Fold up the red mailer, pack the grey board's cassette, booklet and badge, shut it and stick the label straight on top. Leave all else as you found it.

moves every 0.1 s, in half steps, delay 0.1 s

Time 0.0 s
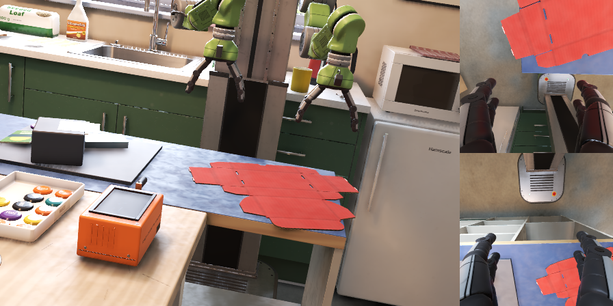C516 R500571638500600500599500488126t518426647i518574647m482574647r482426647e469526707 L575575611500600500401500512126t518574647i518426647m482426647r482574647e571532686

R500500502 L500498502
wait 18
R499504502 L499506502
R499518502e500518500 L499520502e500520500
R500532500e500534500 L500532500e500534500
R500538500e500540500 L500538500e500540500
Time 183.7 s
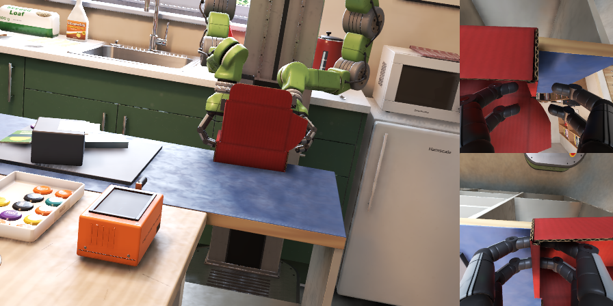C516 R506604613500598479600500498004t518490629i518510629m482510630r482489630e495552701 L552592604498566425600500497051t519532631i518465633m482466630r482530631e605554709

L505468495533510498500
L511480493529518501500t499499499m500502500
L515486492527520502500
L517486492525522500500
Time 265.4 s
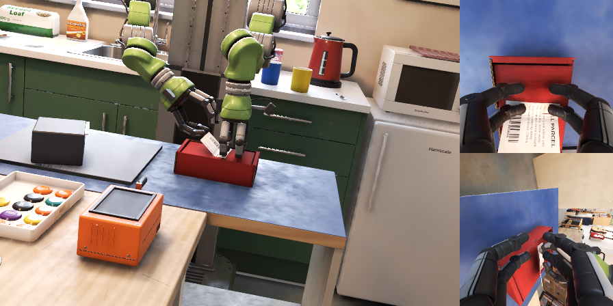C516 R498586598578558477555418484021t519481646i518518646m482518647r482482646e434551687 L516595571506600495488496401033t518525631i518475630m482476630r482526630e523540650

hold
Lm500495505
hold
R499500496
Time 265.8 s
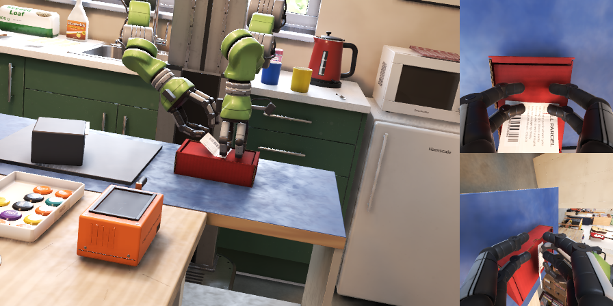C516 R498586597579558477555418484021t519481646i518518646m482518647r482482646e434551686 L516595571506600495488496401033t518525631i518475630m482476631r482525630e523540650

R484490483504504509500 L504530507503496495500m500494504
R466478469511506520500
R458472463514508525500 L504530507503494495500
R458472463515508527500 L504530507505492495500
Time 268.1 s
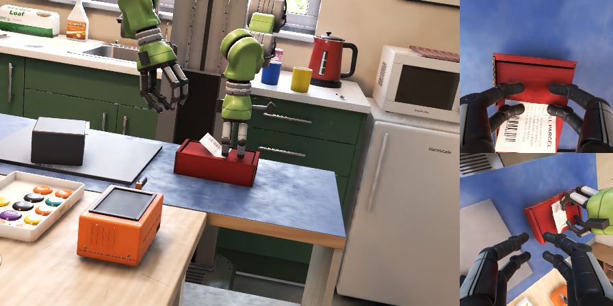C516 R473572579540591488581459457021t519481646i518518646m482518647r482482646e438534660 L516595572507600496496497400033t518525631i518475630m482476632r482526632e523539650

L467482498503508505500
L438492492501516514500r500506501
L452508495501512512500m500498499r500499499
L482524502m500501498r500490495
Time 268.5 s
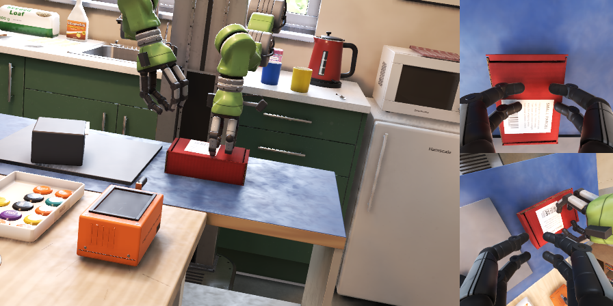C516 R474572579540591488581459457021t519481646i518518646m482518647r482482646e438534660 L507594570500600498489498401033t518525631i518475630m482469635r482537636e521538648

L497528503m500502497r500488495
L499528504m500504497r500488496
L501516504502500500500m500506498r500490497
L501502504m500507499r500491498
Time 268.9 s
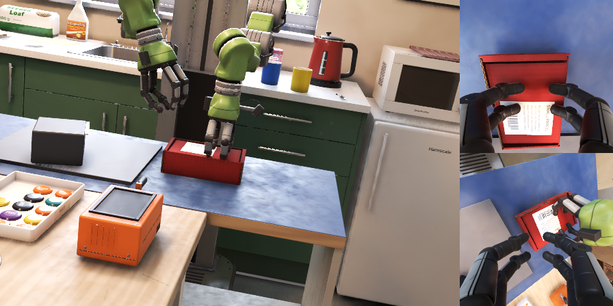C516 R474571579540591488581459458021t519481646i518518646m482518647r482482646e438534660 L507596570499600497488497401034t518525630i518475630m482469631r482526630e521538647

L500488502t500499500i500504499m500505499r500497499
L497476503t500495498i500510496m500510496r500494497
L481480509t500491496i500514494m500514494r500490496
L469494516t500501500i500496501m500501501r500503502
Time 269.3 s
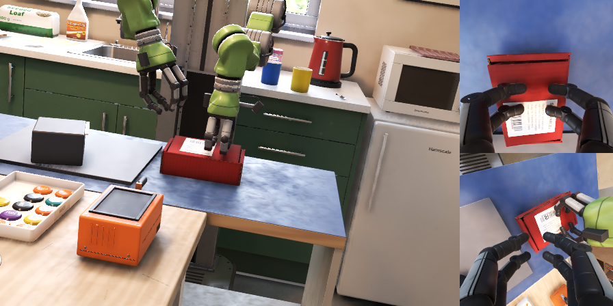C516 R473572578540591488581459457021t519481646i518518646m482518647r482482646e438534660 L505593571500600498488498401021t518521629i518483627m482478628r482519627e521537648

L476512512
L491524504t500506503m500493504
L499528502m500494503
L500522502m500494503
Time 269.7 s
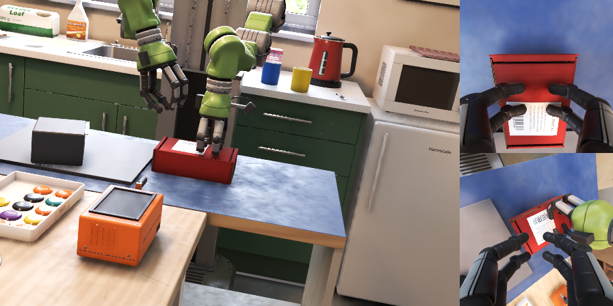C516 R473572579540591488581459457021t519481646i518518646m482518647r482482646e438534660 L502596572500600497488497401032t518524630i518475630m482476630r482523629e520538648

L501510504t500502501r500503501
R500500500 L501498506i500500501r500504502
L501486504m500495503
L501476506m500495502r500502502
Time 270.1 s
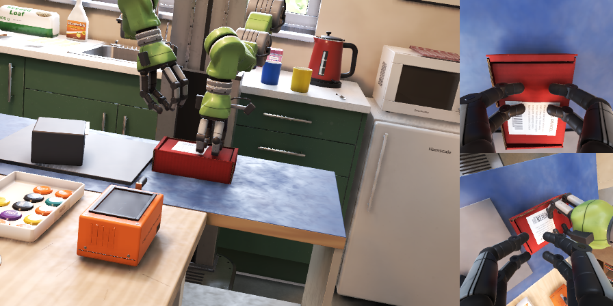C516 R474572579540591488581459457021t519481646i518518646m482518647r482482646e438534660 L502595572500600498488498401034t518525631i518475630m482473632r482526631e520538648

L504478524r500500501
L506494542m500499500r500499500
L504514532m500500499
L501528512m500500499
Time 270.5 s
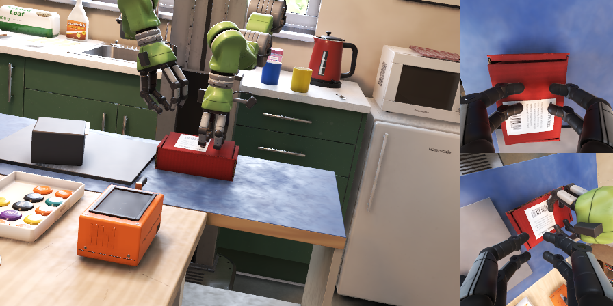C516 R474571579540591488581459457021t519481646i518518646m482518647r482482646e438534661 L502594577500600497488497401035t518526631i518475631m482473632r482526631e521540654

L500530502m500500499
L500522500m500501500
L500512502
L500500502
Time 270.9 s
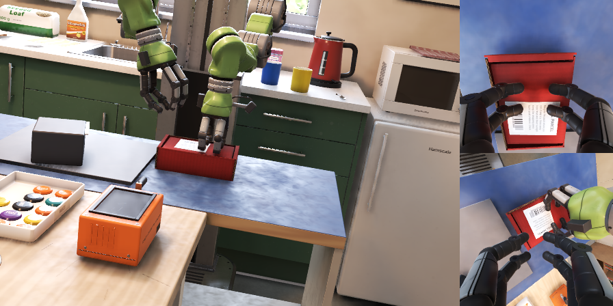C516 R474571579540591488581459458021t519481646i518518646m482518647r482482646e438534660 L502596577500600497488497401034t518525630i518475630m482473630r482524629e521540653

L500486502m500502502r500501502
L502476501
L518480498m500501500
L533494498r500500499
